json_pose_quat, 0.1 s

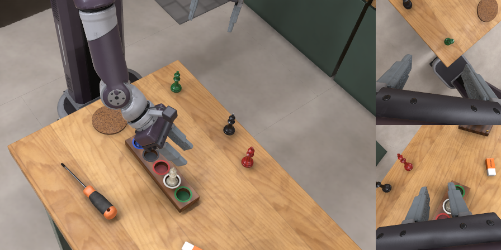R 635 -190 127, 58 41 -70, 58 -81 1, 36. L 399 73 224, 11 -29 -95, -77 -63 10, 94. Camera 1082 -602 1084, -43 40 -81, 60 79 7
{"right": {"position": [0.635, -0.190, 0.127], "rotation": [0.112, -0.878, -0.283, -0.368], "gripper": 0.036}, "left": {"position": [0.399, 0.073, 0.224], "rotation": [0.110, 0.896, -0.417, 0.111], "gripper": 0.094}}

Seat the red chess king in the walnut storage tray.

{"right": {"position": [0.643, -0.149, 0.137], "rotation": [0.115, -0.877, -0.281, -0.373]}, "left": {"rotation": [0.110, 0.895, -0.417, 0.112]}}
